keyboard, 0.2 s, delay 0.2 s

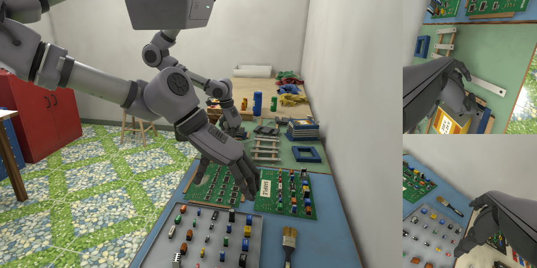R 42 316 467, 0 100 0, 96 0 -27, 96, tips 15 -12 123, 26 105 124, 5 106 125, -16 106 122, -40 102 103. L 106 492 1137, -18 89 43, -61 -44 66, 17, tips 16 -24 108, 23 -68 110, 5 -44 74, -11 -40 66, -27 -38 60. Base. Camera 1316, -1 40 92, 100 2 0

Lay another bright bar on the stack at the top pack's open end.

L> a3 f4 s3 k8 e10 j1 x1
